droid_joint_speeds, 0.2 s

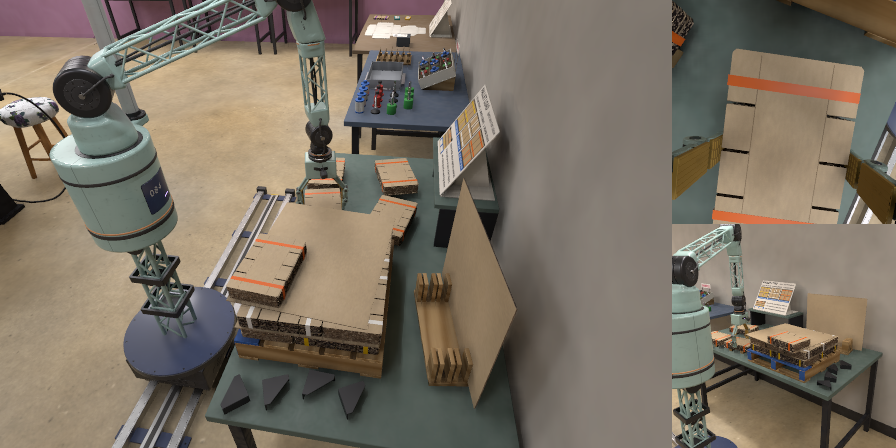R joints -28 67 111 0 2 105, 631 314 55, 0 0 -100, -98 -22 0, 150. Torso joints 344. Base. Camera 939 -1007 1055, -15 76 -63, 99 17 -3

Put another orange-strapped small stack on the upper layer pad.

[0.00, -0.10, 0.06, -0.03, 0.05, 0.03, 0.20, 0.000, 0.000, 0.000, 0.00]
